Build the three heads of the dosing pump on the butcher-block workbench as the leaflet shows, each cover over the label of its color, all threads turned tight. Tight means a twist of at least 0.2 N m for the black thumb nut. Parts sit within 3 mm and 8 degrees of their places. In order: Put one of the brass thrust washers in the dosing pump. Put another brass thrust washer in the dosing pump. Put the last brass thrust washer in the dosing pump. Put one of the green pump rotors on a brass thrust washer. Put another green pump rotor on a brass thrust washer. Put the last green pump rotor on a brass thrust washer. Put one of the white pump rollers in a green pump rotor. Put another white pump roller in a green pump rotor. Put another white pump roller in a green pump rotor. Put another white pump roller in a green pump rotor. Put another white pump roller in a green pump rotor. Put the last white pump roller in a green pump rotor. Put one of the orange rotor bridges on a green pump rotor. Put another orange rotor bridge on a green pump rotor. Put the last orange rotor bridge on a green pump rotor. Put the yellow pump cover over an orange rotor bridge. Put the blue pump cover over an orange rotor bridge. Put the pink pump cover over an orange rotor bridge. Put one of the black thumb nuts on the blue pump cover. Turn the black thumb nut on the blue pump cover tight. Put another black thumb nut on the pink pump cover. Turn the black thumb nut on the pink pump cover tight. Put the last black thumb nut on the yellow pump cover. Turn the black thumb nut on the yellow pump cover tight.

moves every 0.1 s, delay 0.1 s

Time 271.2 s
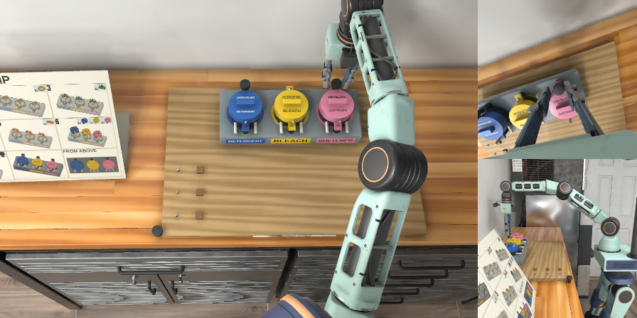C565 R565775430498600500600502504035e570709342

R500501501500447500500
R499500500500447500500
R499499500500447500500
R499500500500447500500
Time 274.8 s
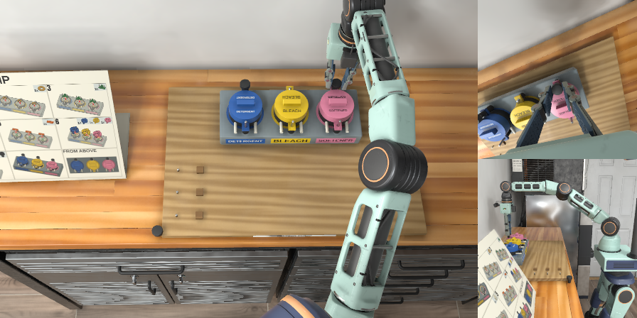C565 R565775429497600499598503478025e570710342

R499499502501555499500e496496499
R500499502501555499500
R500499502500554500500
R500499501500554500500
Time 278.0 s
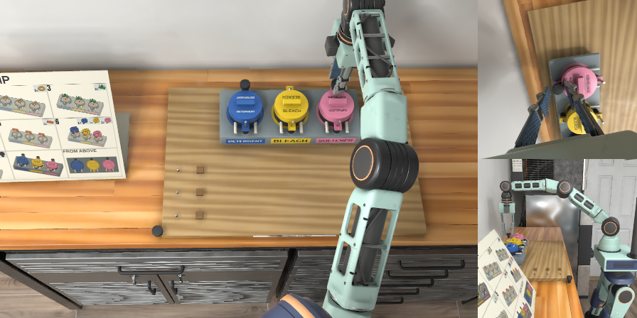C565 R565775430497600500522501402035e565707341

R499500500500449500500
R500501501500449500500
R500500500500450499500
R499500500500450499500
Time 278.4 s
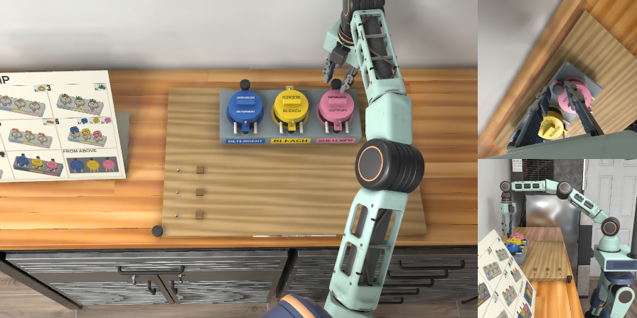C565 R565775430497600500584502445035e568709342

R499500500500449500500e507505502
R500500500499450500500
R501500501500448500500
R499500500500449500500
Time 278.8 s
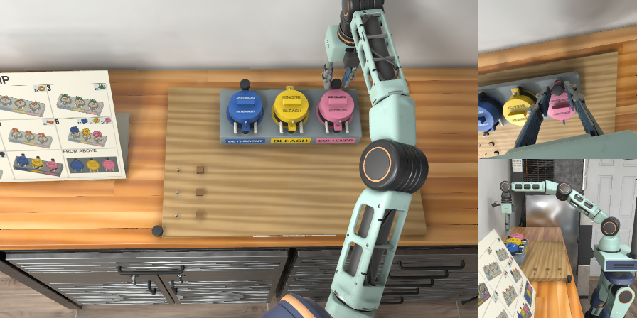C565 R565775430497600500598503519035e570711342

R499500500500449499500
R500500500500449499500e507505502
R500500500499449500500
R500500500499453500500
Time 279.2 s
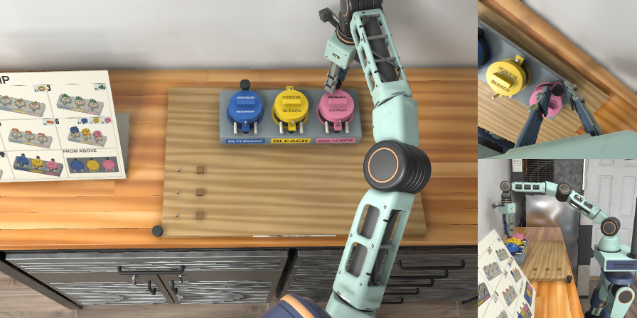C565 R565775430498600500555502583035e573712343

R499501500500471500500
R500500500
hold
hold
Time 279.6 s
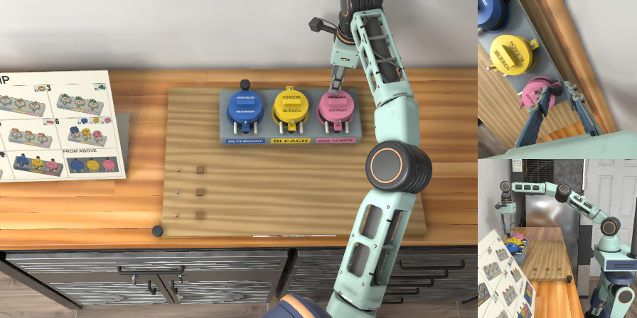C565 R565775430497600499523501597035e574713343

R500500500500500500481
hold
hold
R500500501500504500500
R500500502500522500500
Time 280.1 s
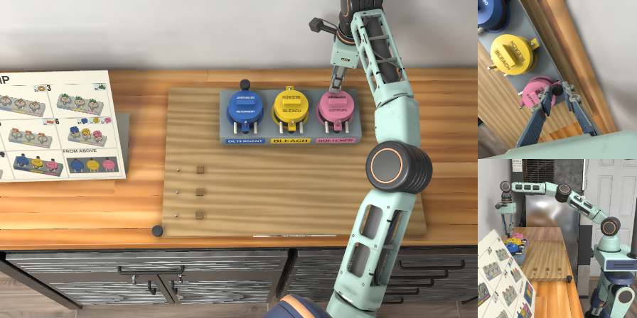C565 R565775429497600499523501597026e574713343

R500500501501541500500
R500500501501550500500
R500500501500551500500
R500500500500551500500e497498500
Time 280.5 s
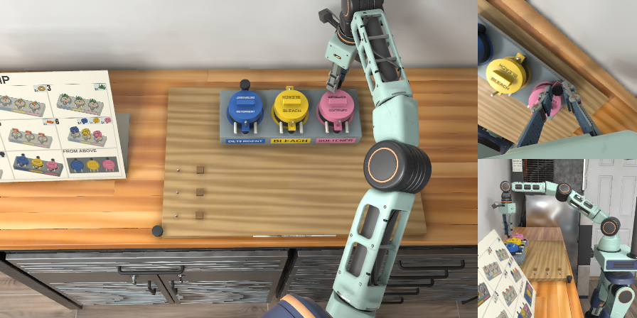C565 R565775430497600499568502573025e572712343

R500500500500551500500
R500500500500551500500
R499500499500552500500
R499500499500552500500
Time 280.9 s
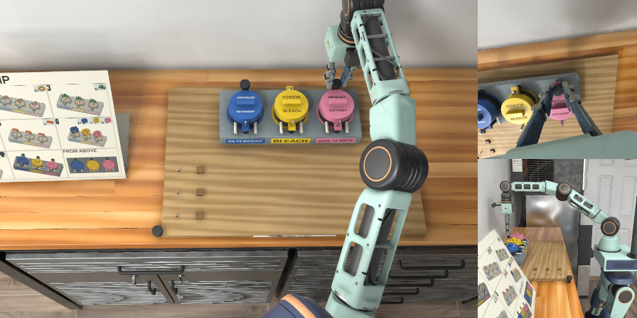C565 R565775430497600499600503505025e570711343

R499500499500552500500
R498500499500551500500e497497498
R498500499500551500500
R498500499500550500500
